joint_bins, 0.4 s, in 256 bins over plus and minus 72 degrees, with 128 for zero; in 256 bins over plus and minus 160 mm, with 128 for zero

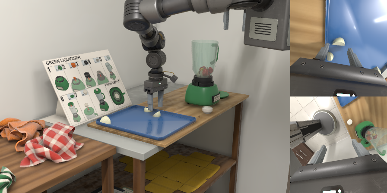R joints 128 -7 -97 120 -60 27 121, 320 40 405, 0 0 -100, 98 17 0, 82. L joints 76 37 -111 90 -60 -10 -18, 499 306 59, 0 0 -100, -35 94 0, 59. Torso joints 922. Camera -840 1143 534, 83 -49 -26, -50 -86 1

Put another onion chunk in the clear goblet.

128 128 128 128 128 128 128 191 123 126 128 122 132 127 127 85 128
